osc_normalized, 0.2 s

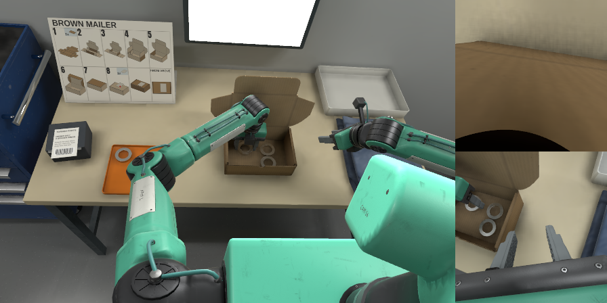R 591 -202 979, 54 28 -80, 46 -89 0, 45. L 648 42 821, 1 0 -100, -2 -100 0, 55. Base. Camera 36 192 1733, 54 -8 -84, -2 -100 8

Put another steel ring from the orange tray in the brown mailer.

[0.000, 0.000, 0.000, 0.000, 0.000, 0.000, 0.19, -0.001, 0.011, 0.003, 0.000, 0.000, 0.000, 0.18, 0.000, 0.000, 0.000]
